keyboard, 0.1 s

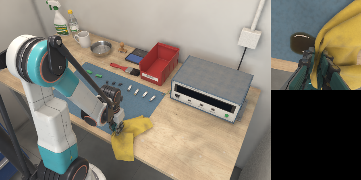R -142 942 633, 1 100 0, 85 -1 -53, 13. Camera 976, -4 73 69, 100 6 0

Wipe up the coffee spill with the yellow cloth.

> x6
